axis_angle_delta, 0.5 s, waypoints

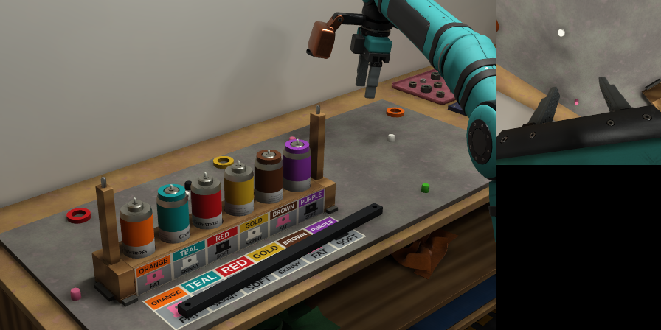R 669 -545 158, 8 7 -99, -65 76 0, 68. Base. Camera 29 897 738, 49 -75 -44, -84 -55 -1

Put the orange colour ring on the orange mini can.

position: 1.1 -20.0 -8.0; rotation: 0.20 -0.36 -0.91 7.8
base: 0.0 0.0 0.0
